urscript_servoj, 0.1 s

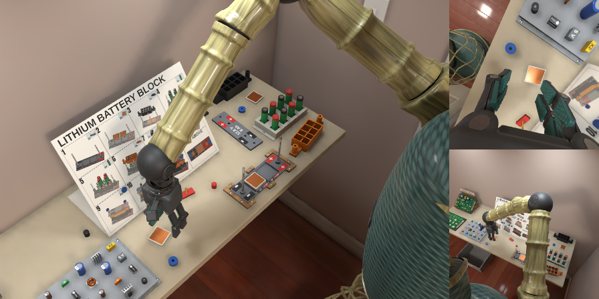R joints 123 3 47 102 -56 -50 -13, 660 125 927, -1 -1 -100, 100 -8 -1, 59. Torso joints 644. Camera 238 683 1964, 28 -60 -75, -91 -42 0
servoj([2.1502, 0.0555, 0.8150, 1.7784, -0.9724, -0.8682, -0.2336])
rq_move(121)
set_torso([0.644])

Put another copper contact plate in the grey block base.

servoj([2.1115, 0.0397, 0.8166, 1.7181, -0.9827, -0.8765, -0.2684])
set_torso([0.643])
